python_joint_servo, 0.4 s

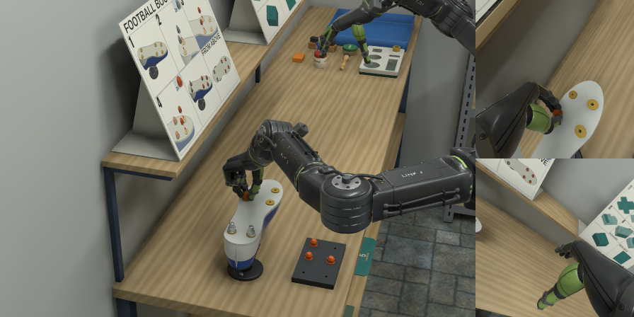R joints 102 52 -66 112 -103 99 -124, 469 -213 361, 0 0 -100, 100 0 0, 96, tips 15 -12 123, 21 106 124, 4 106 125, -13 107 122, -28 104 102. L joints 85 45 -88 92 69 -56 29, 580 170 141, -1 1 -100, -91 41 1, 8, tips 16 -35 124, 23 -57 125, 6 -59 124, -10 -40 60, -21 -40 54. Torso joints 407. Base. Camera 21 1531 1074, 34 -80 -49, -92 -39 0
right.servo_j([1.783, 0.907, -1.157, 1.955, -1.792, 1.725, -2.165])
right.gripper.move(0.096)
right.move_thumb(0.015, -0.012, 0.123)
right.move_index(0.021, 0.106, 0.124)
right.move_middle(0.004, 0.106, 0.125)
right.move_ring(-0.013, 0.107, 0.122)
right.move_little(-0.028, 0.104, 0.102)
left.servo_j([1.488, 0.777, -1.534, 1.614, 1.209, -0.985, 0.510])
left.gripper.move(0.008)
left.move_thumb(0.016, -0.035, 0.124)
left.move_index(0.023, -0.057, 0.125)
left.move_middle(0.006, -0.059, 0.124)
left.move_ring(-0.010, -0.040, 0.060)
left.move_little(-0.021, -0.040, 0.054)
torso.move(0.407)
base.move(0.000, 0.000, 0.000)

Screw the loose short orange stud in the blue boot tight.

right.servo_j([1.784, 0.906, -1.157, 1.953, -1.792, 1.726, -2.166])
left.servo_j([1.436, 0.734, -1.433, 1.344, 1.765, -1.020, -0.531])
left.gripper.move(0.000)
left.move_thumb(0.016, -0.046, 0.120)
left.move_index(0.022, -0.053, 0.123)
left.move_middle(0.006, -0.054, 0.122)
left.move_ring(-0.010, -0.041, 0.058)
left.move_little(-0.021, -0.040, 0.053)
